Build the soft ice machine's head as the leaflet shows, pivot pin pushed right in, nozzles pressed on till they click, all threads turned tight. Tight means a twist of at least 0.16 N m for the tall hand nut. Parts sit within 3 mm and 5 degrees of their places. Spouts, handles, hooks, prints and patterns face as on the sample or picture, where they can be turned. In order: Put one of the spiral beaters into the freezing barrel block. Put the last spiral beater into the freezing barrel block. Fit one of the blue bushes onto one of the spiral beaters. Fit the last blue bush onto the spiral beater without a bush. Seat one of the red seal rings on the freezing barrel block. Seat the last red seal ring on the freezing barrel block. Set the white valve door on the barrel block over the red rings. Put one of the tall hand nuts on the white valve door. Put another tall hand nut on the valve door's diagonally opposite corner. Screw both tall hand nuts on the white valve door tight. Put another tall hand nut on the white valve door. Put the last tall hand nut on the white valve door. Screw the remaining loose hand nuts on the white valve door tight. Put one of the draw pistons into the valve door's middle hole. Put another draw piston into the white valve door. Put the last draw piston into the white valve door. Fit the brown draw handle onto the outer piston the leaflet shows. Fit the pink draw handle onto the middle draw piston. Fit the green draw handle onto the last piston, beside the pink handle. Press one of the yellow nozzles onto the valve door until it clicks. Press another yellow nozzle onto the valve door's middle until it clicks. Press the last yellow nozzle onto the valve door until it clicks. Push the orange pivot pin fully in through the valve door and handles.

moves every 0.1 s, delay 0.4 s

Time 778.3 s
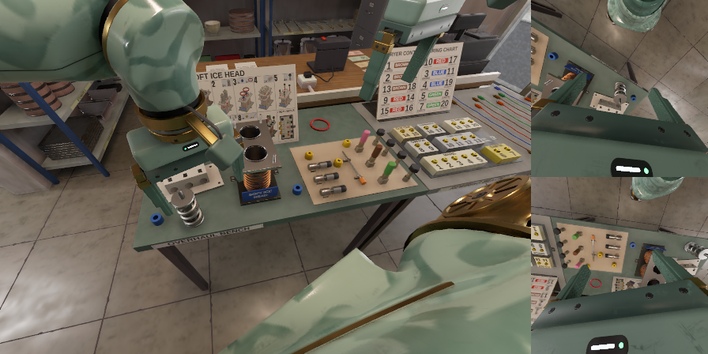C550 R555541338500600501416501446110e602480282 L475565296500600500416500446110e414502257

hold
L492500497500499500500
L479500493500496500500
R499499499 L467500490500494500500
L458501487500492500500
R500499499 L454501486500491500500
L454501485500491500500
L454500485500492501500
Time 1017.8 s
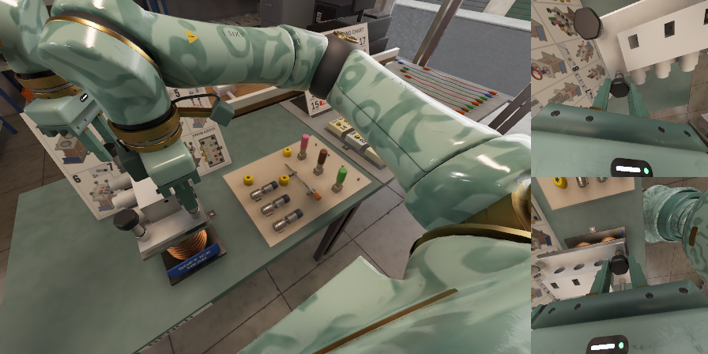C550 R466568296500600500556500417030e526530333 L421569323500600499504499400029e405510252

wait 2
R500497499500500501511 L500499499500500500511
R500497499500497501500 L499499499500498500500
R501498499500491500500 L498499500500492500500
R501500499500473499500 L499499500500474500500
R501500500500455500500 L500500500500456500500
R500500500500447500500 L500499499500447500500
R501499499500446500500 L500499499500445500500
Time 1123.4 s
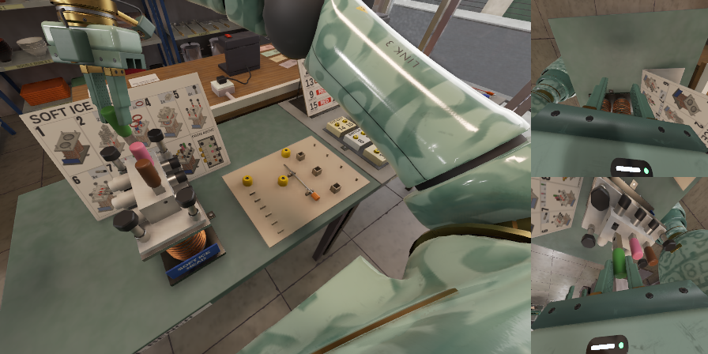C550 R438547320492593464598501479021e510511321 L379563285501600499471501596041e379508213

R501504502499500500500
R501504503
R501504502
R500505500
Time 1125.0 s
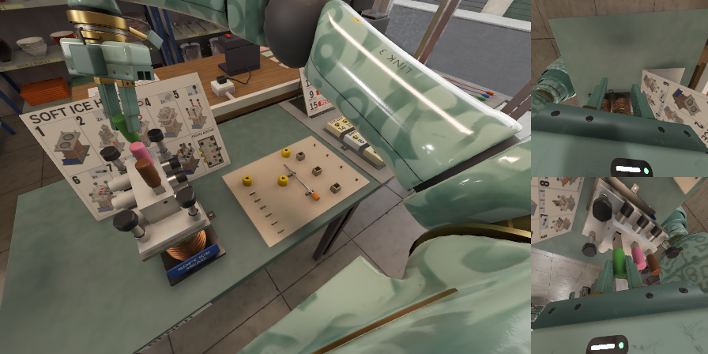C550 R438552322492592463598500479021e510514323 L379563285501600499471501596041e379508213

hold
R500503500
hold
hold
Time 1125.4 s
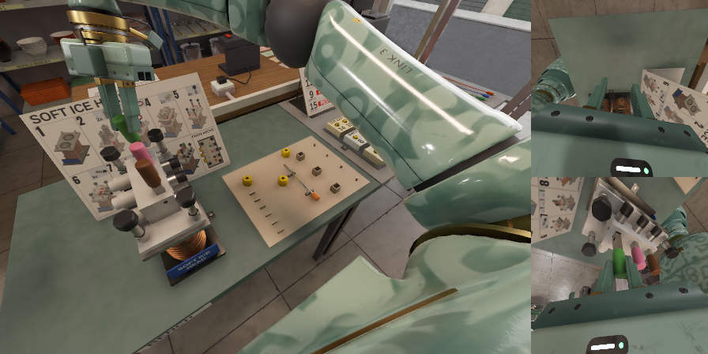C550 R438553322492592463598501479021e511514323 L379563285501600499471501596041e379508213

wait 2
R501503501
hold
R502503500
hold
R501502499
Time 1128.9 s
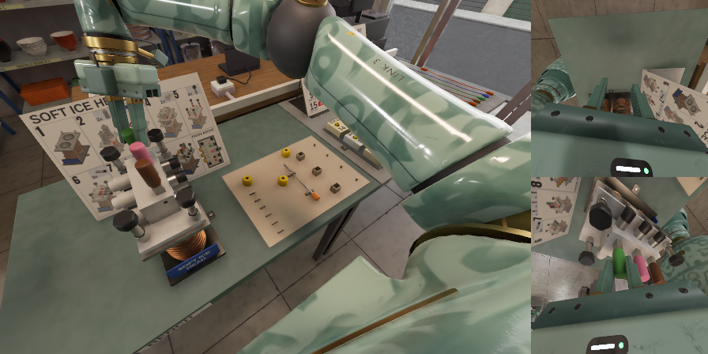C550 R438560322492592462598500480021e511518324 L379563285501600499471501596041e379508213

hold
R500503499
R500503500500500500500
hold
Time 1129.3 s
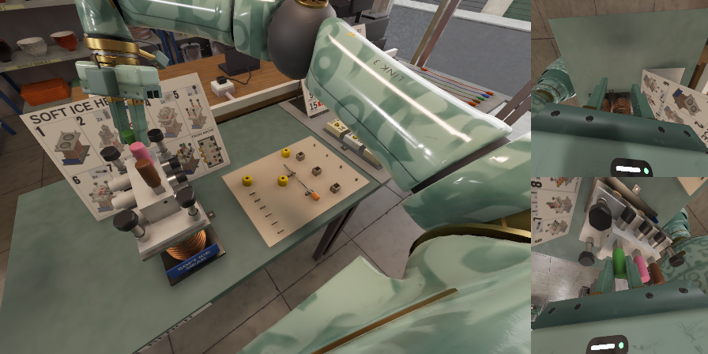C550 R438560322492592462598500480021e511518324 L379563285501600499471501596041e378508213

R500500500
L500500500
hold
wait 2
R500500500500500500510
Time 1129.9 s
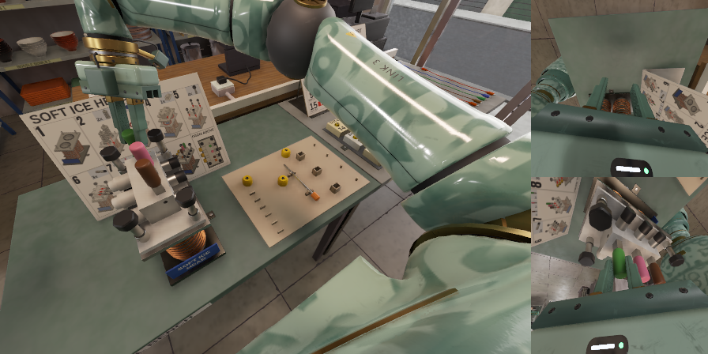C550 R438560322492592462598500480021e511518324 L379563285501600499471501596041e379508213

R500500500500500500509
hold
R501499499
R501495499 L504496502500501502508
R500488499 L509492507499502507500
R500482499 L515487512498503511500
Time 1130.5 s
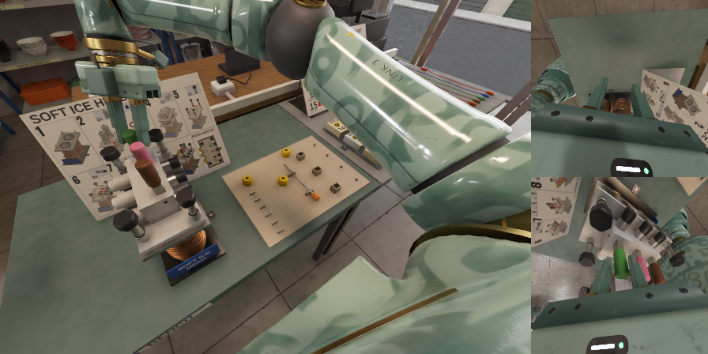C550 R438560322492592461598500480030e511518324 L379563285501600499471501596041e379508213

R501477500 L519483516498504514500
R511480506 L520481517498505515500
R528489516 L520481517497505515500
R540495524 L522480518497505515500
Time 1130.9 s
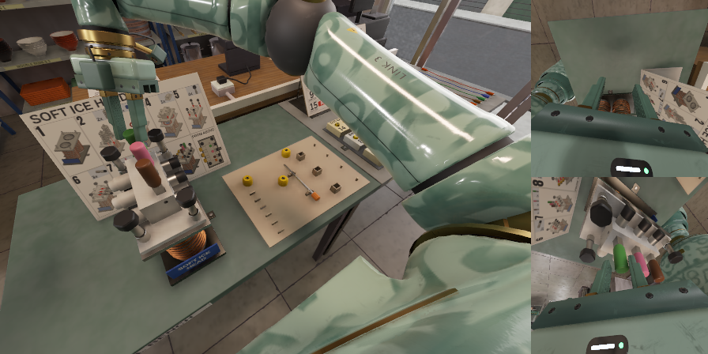C550 R438555322492592462598500480030e511516323 L383560289491600498474500596049e382504218

R543497527 L522480520498505516500
R542497526 L521480518498505516500
R542496525 L520480517498505515500
R542496525 L520479518498505515500
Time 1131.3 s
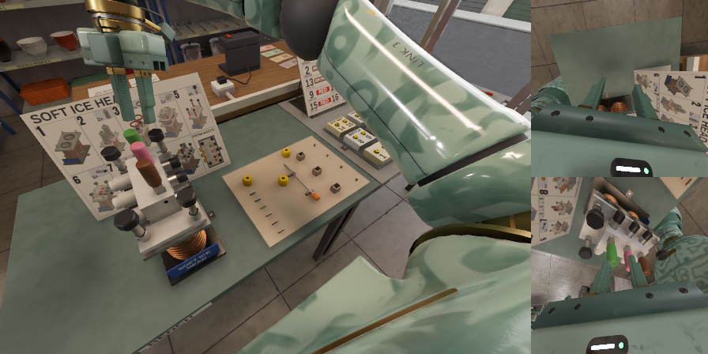C550 R448550328492592462598500480030e520512327 L391552297468595496481498598049e392495229

R542497525 L522480519497505516500
R537497522 L519482516497505514500
R527498516 L514486512499503510500
R515498509 L507492506500502506500
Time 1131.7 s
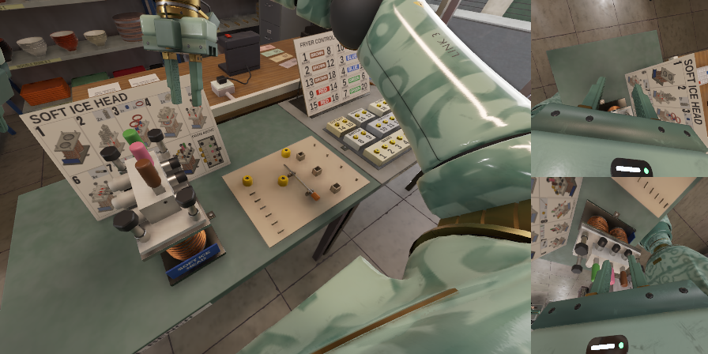C550 R467548340492592462598500480030e536511332 L400542305446584496490498599049e407487239

R505499503 L502497502
hold
R500500499
hold
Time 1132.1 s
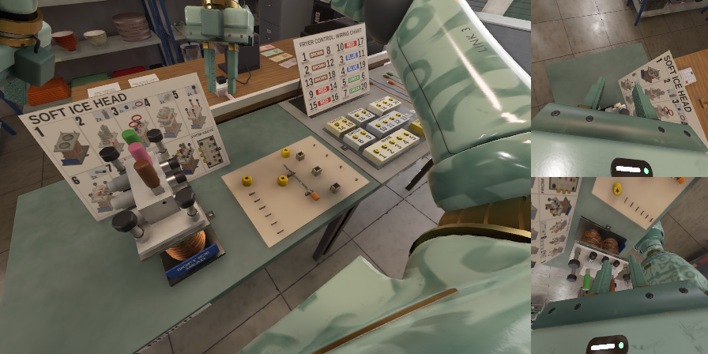C550 R479548347492592461598500480030e544510333 L406537311434575497495500600049e418485245

B500498500
B499493500
B499487500
B498480500
L502499500 B497472501
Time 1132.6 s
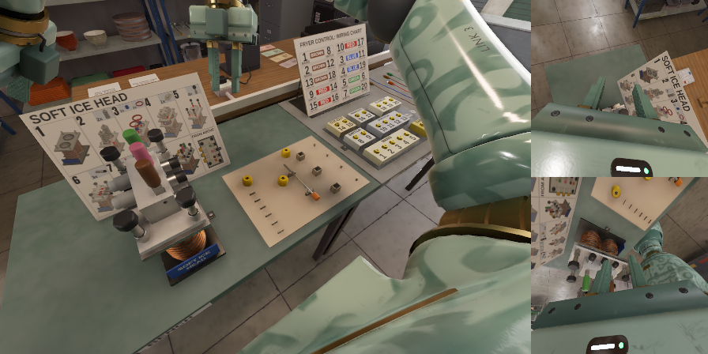C550 R480548348492592462598500480030e545510333 L407536311433574497495500600049e419484245

B497466501
B496462501
B496457501
B496453501
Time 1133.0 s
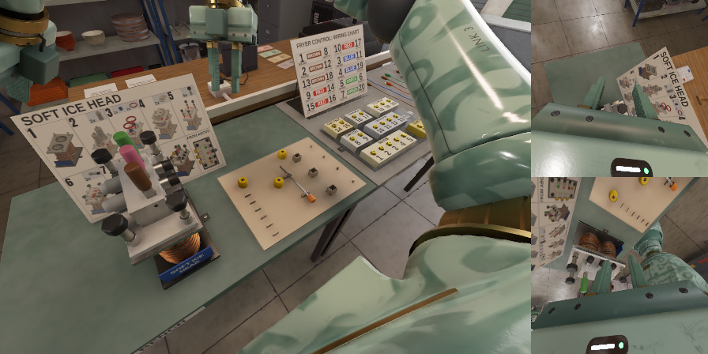C550 R480548348492592462598500480030e547510334 L407537311433574497495500600049e421484246

B495450501
B494448500
B495446501
B495447501
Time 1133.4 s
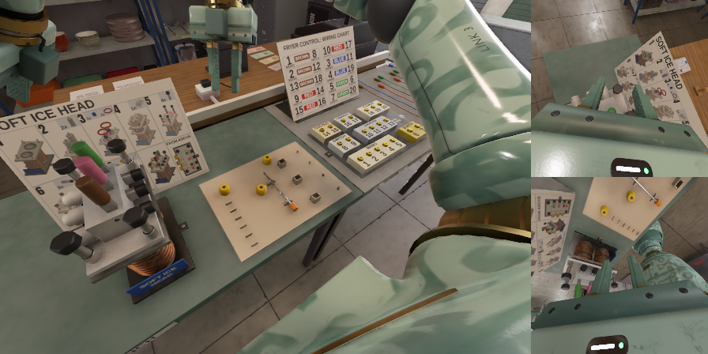C550 R480548348492592462598500480030e545510333 L407536311433574497495500600049e420484245

B495448501
B495450501
B495452501
B496456500
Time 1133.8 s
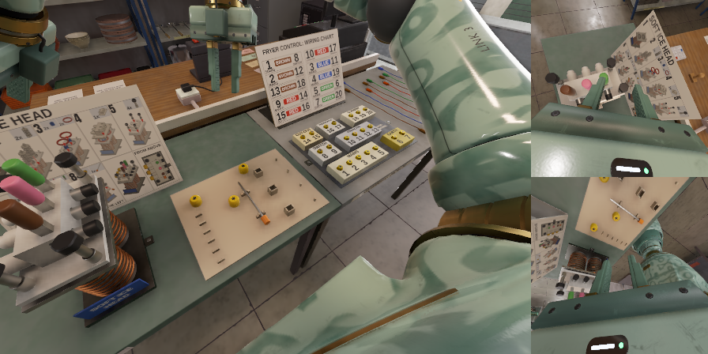C550 R480548348492592462598500480030e545510333 L407536311433574497495500600049e419484245

B496460500
B497466501
B497471501
B498478500
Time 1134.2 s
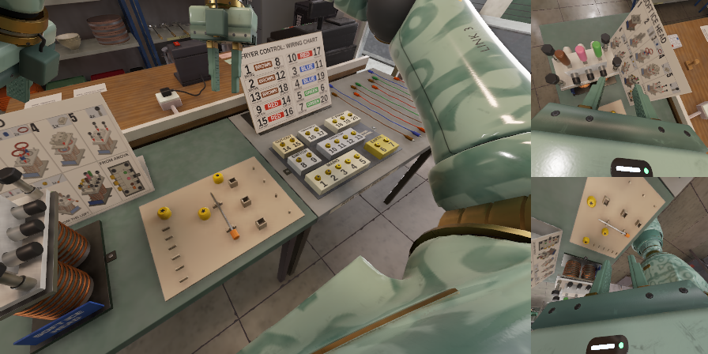C550 R479548348492592462598500480030e545510333 L407536311433574497495500600049e419484245

B499485500
B499492500
hold
hold
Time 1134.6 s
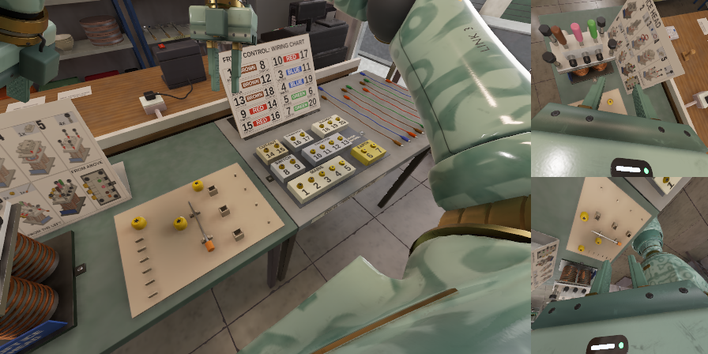C550 R479548348492592462598500480030e546510333 L407536311433574497495500600049e420484245

hold
hold
hold
hold
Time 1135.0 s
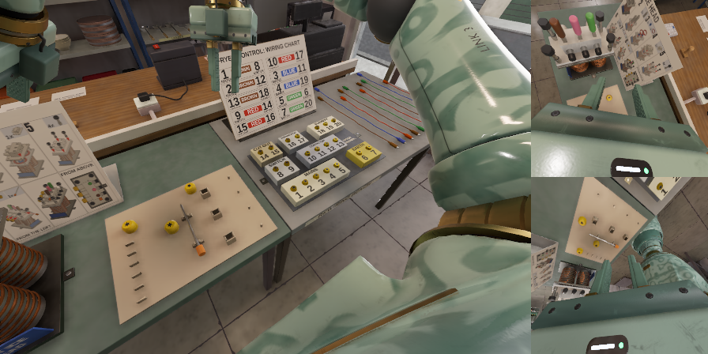C550 R479548348492592461598500480030e545510333 L407536311433574497495500600049e419484245

hold
L500513499
L500528500
L499538500
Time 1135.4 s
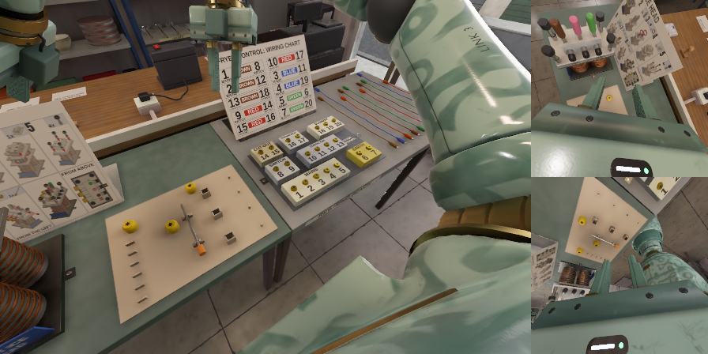C550 R480548348492592462598500480030e545510333 L407536311433574497495500600049e419484245

L498544499
L499548499
L499548500
L499548500
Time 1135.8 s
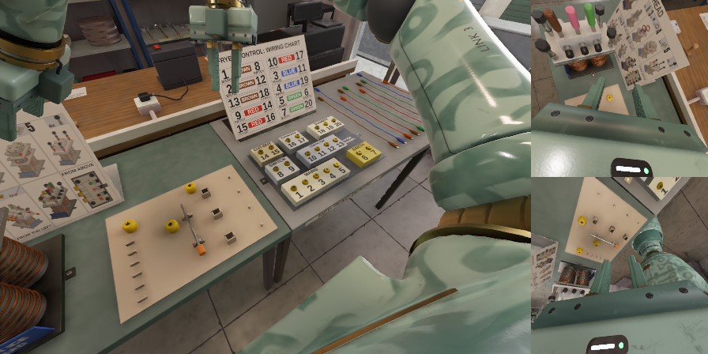C550 R479548348492592462598500480030e545510333 L407545311433574497495500600049e417487247

L499548499
L499548499
L499547500
L499547500
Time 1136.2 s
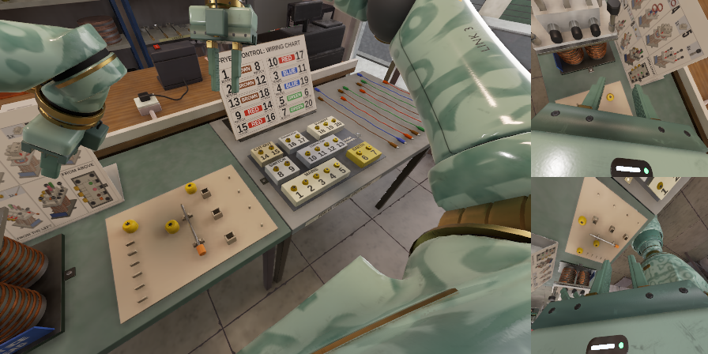C550 R480548348492592462598500480030e545510333 L406566311433574497495500600049e413497252

L500547499
L500547499
L499546500
L499536500
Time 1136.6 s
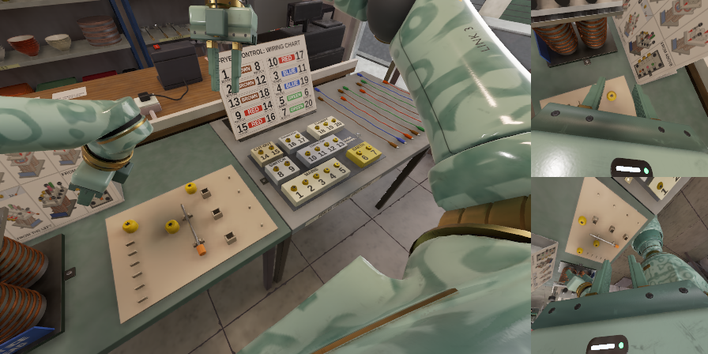C550 R480548348492592462598500480030e545510333 L406588311433574497495500600049e411510257

L500524499
L500512499
hold
hold
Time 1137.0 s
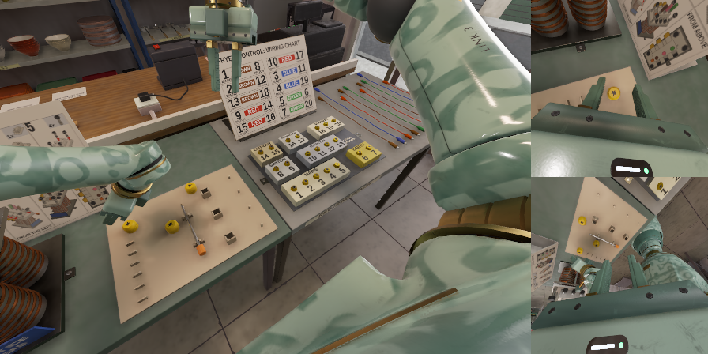C550 R480548348492592462598500480030e545510333 L405610311433574497496500600049e411528261

hold
hold
L501509499
L502518499500500501500
L501522499
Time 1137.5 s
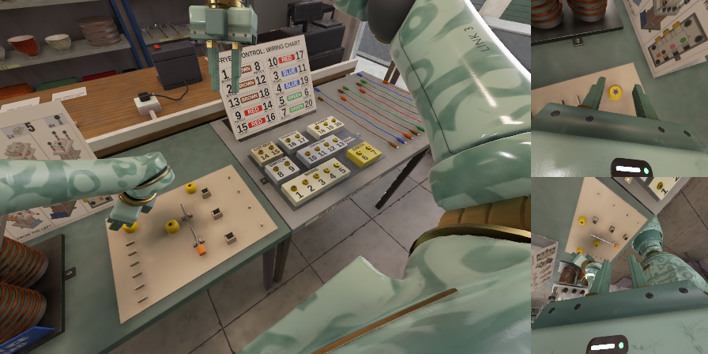C550 R480548348492592462598500480030e545510333 L405614311433574497496500600049e411530261

L501521499
L500516499500500500500
L500511499
L501505500
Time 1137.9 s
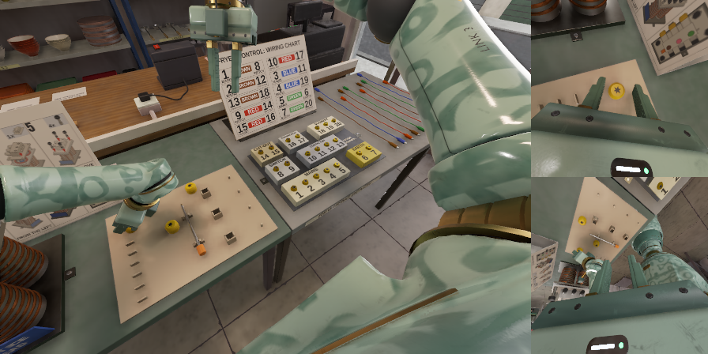C550 R480548348492592462598500480030e545510333 L406619310433574497496500600049e412533262

hold
hold
L500500499500500500460
L500500499500500500460
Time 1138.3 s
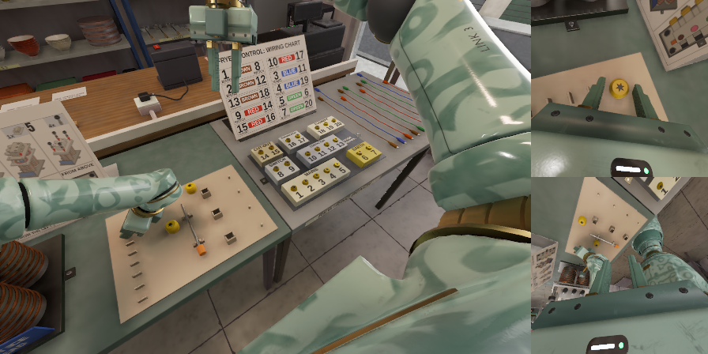C550 R480548348492592462598500480030e545510333 L406626310433574497496500600049e414540263

L500499500500500500468
hold
hold
hold
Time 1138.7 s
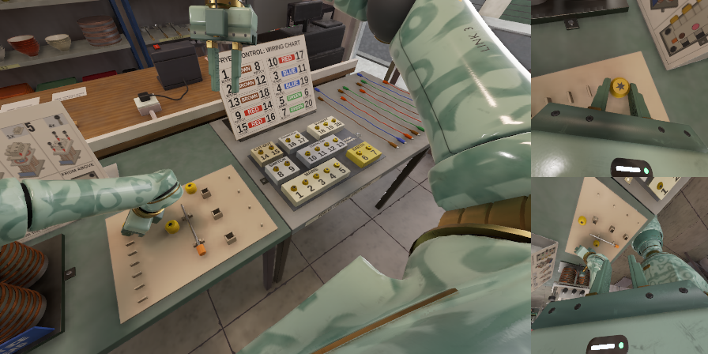C550 R480548348492592462598500480030e545510333 L406626310433574497496500600031e414540263

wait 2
L500488499
L499475498501500499500
L495463495503500495500
L490456493505499491500
L489452492506499488500
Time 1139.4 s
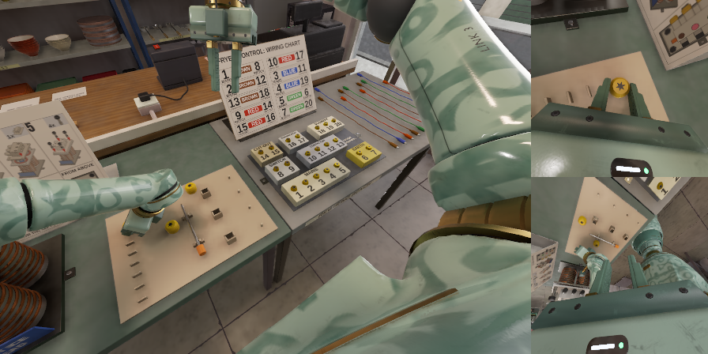C550 R480548348492592462598500480030e545510333 L406625310433574497496500600031e413538263

L489451491507500488500
L488451491507500489500
L488451491506499488500
L489452491506499488500
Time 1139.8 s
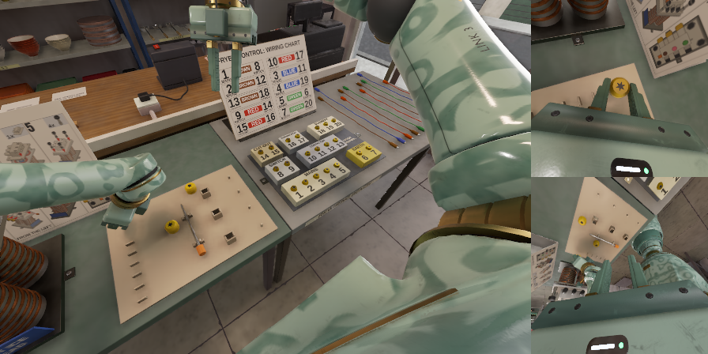C550 R480548348492592462598500480030e545510333 L403608308440580501495495600031e401523254

L489452492507500489500
L489451492507500488500
L489450491507499488500
L489451491507499488500
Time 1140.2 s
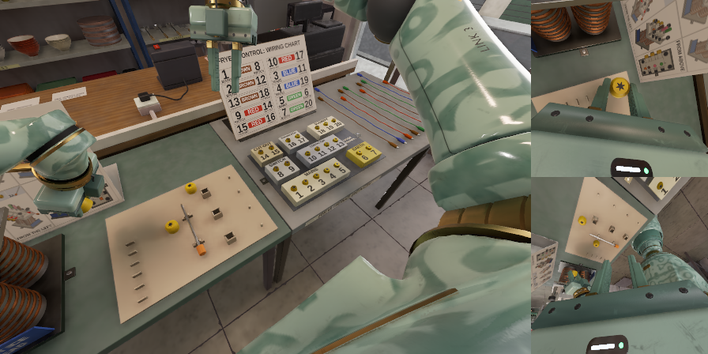C550 R480548348492592462598500480030e545510333 L398589305454588509493486599031e391514241

L489452492506500489500
L487452491507500488500
L484454488507499487500
L478461483507499487500
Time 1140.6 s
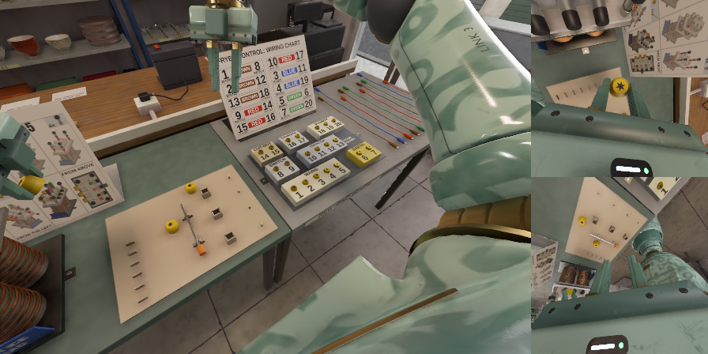C550 R480548348492592462598500480030e545510333 L393565301472594520488476596031e382507221

L471469480508500487500
L465481476508500487500
L461490474508500487500
L460499473508499487500
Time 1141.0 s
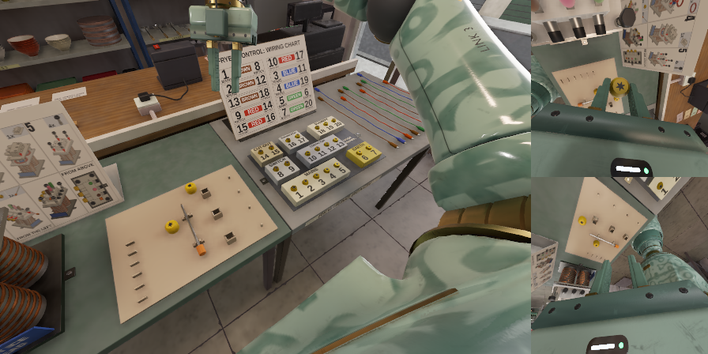C550 R480548348492592462598500480030e545510333 L387546298488595529483470594031e379505212

L461506474507499488500
L463514476507500488500
L465522477507500487500e497518481
L469530480507499488500
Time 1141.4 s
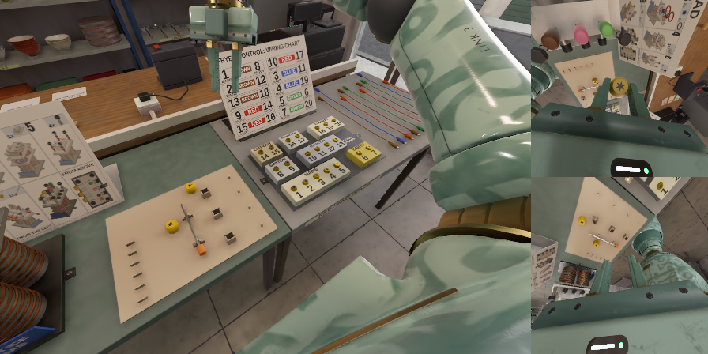C550 R480548348492592462598500480030e545510333 L370537286509590542475461589031e374512194

L474535483508499488500
L476538484508499488500
L477539485507499489500
L477540486507500489500
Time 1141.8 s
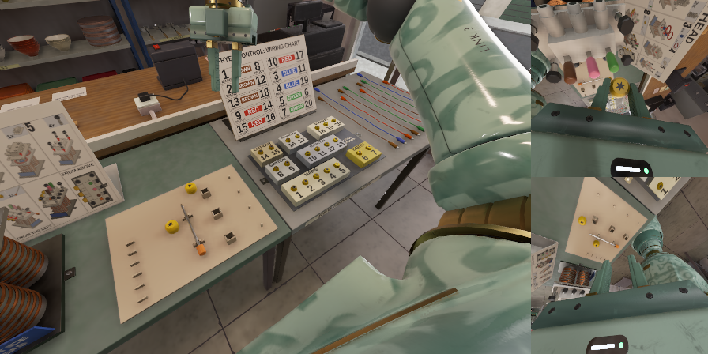C550 R480548348492592462598500480030e545510333 L354545275526582551466458584031e373521185

L478538486507500489500
L483530489505499492500
L488520492503499495500
L495509496502500497500
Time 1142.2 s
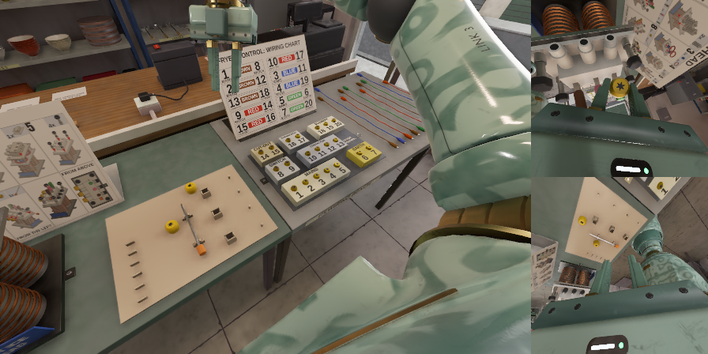C550 R480548348492592462598500480030e545510333 L344560269538571559458456579031e372528183

L499502499
hold
hold
hold
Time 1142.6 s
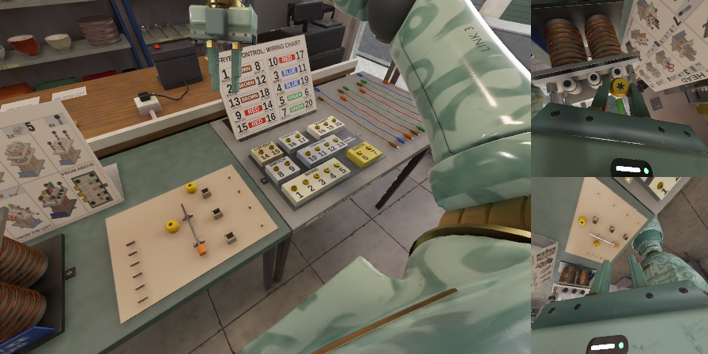C550 R480548348492592462598500480030e545510333 L336574264546560565452456575031e371535189

hold
L501500500
hold
hold
L501499500
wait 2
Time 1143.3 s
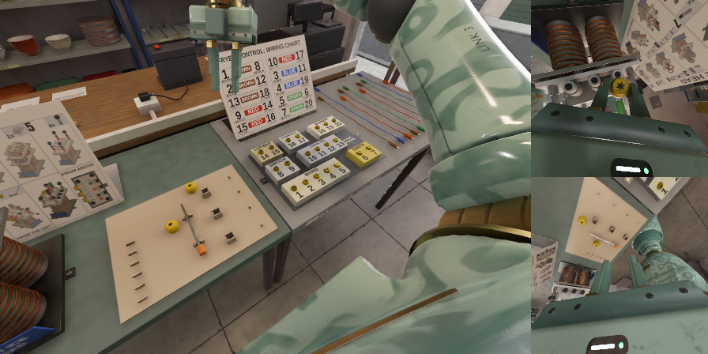C550 R480548348492592462598500480030e545510333 L336575264547560565452455575031e371535189

L500500500
L501502502499500500500
L502504503
L502505503
L501504502
L501504502
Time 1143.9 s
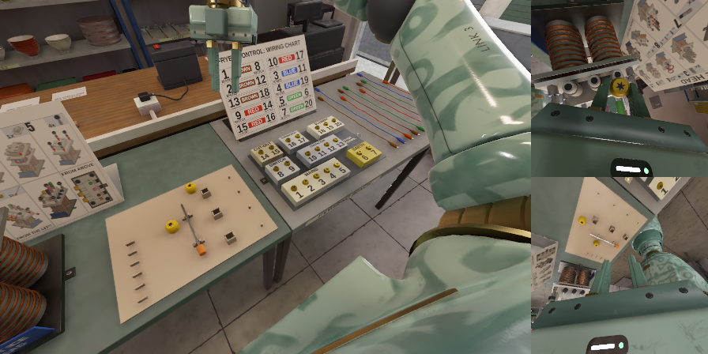C550 R480548348492592462598500480030e545510333 L336575264547560565451456576031e371535190

L501504503
L502504503
L502504502499500500500
L501504502
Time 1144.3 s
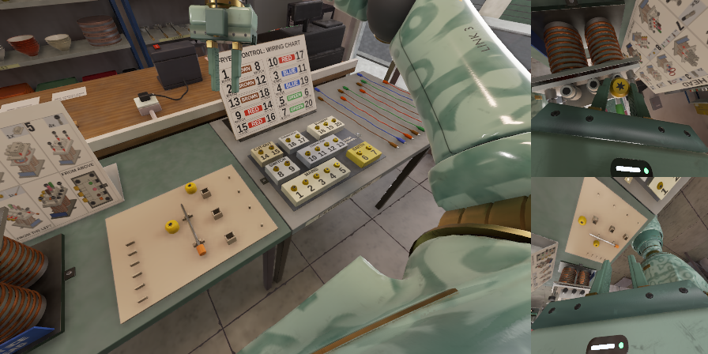C550 R480548348492592462598500480030e545510333 L337577265547560565452456576031e371536190

L501504502
L501504502
L502504502
L502504503
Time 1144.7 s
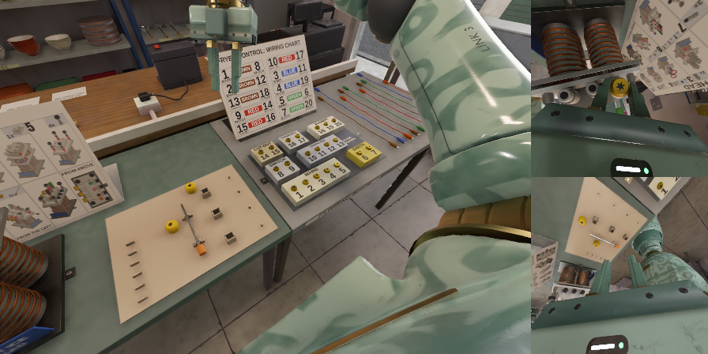C550 R480548348492592462598500480030e545510333 L337579267547561564452457576031e371537191

L501504503499500500500
L502503503
L504501502
L505500502
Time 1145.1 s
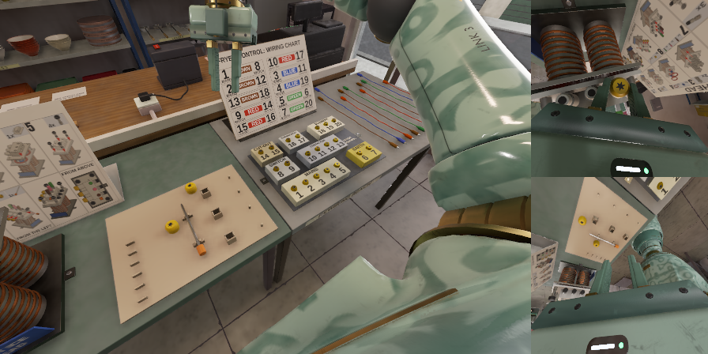C550 R480548348492592462598500480030e545510333 L338581268547561564452457576031e371538192

L505499502
L505499502
L505499503
L506499503
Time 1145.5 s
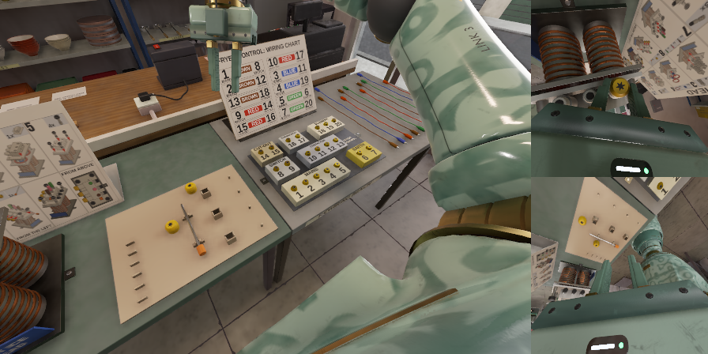C550 R480548348492592462598500480030e545510333 L339582269547561564452458577031e371538193

L506499503
L508499504
L509499505
L510499506
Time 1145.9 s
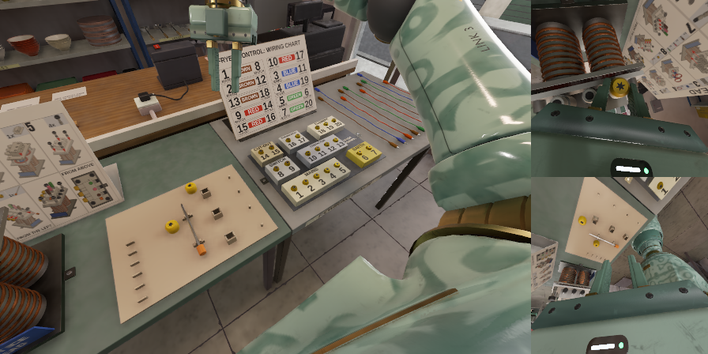C550 R480548348492592462598500480030e545510333 L341583270547561564451458576031e371538191

L512498507
L513498508
L502498500500501500500
hold
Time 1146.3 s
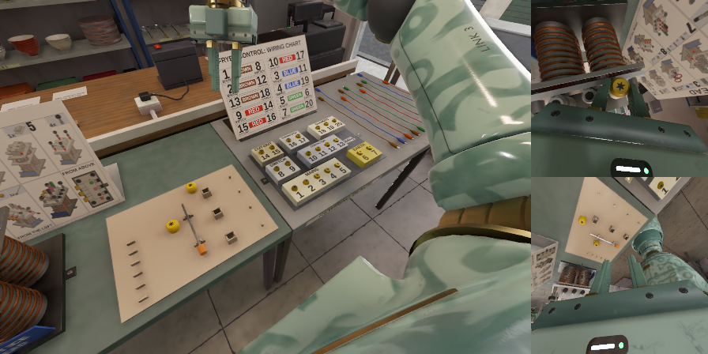C550 R480548348492592462598500480030e546510333 L342583271545562564451457576031e372538190

L502498501
L503499502501501499500
hold
hold
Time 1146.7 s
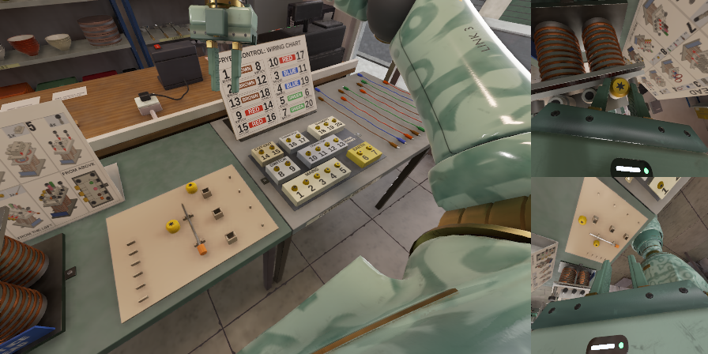C550 R480548348492592462598500480030e545510333 L341583270545562564451457576031e372538189

L503498503501501499500
L505498504
L507498505501502499500
L509498506
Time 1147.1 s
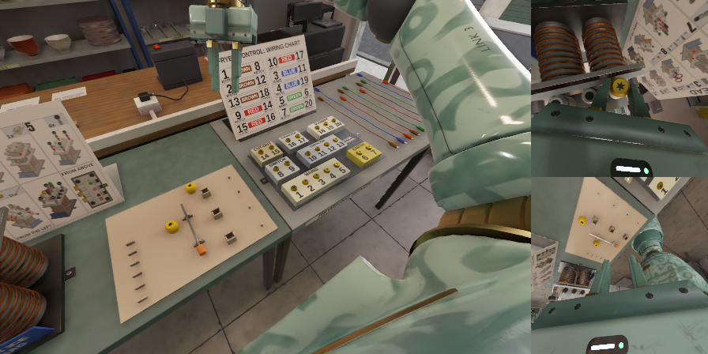C550 R480548348492592462598500480030e545510333 L341583271545562564451457576031e371538190

L511498507
L513498508
L515498509
L517498510
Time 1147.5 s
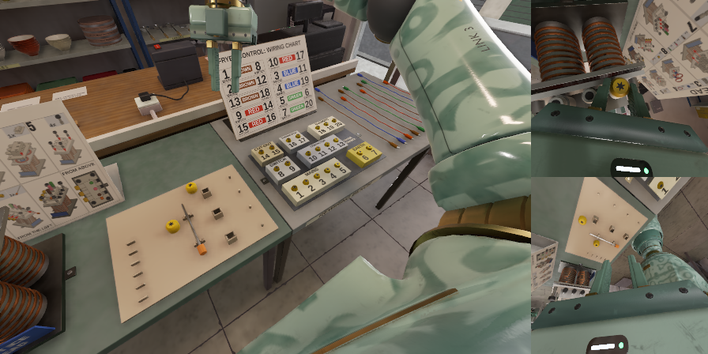C550 R480548348492592462598500480030e546510333 L342583271546562564452457576031e372538190

L519498511501503498500
L520498512
L522498513501504497500
L520498512
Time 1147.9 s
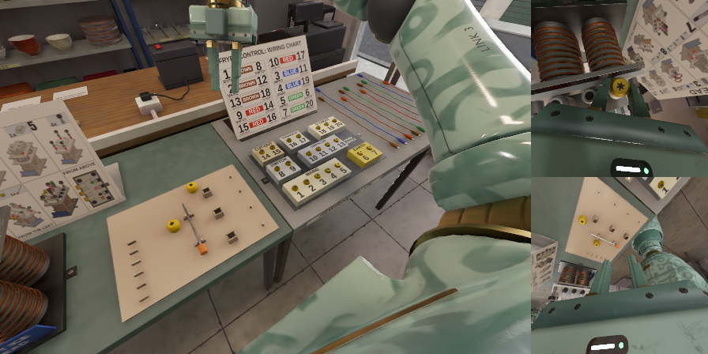C550 R480547348493592462598499480030e546510333 L343583272545562564451457576031e372538189

hold
hold
L511498507
L504498502
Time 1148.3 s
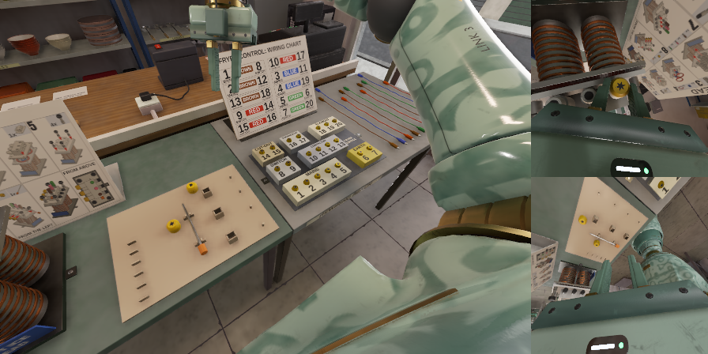C550 R480547348493592462598499480030e547510333 L344583272545562564452457576031e373538189

L502498502501502498500
L503498503
hold
hold
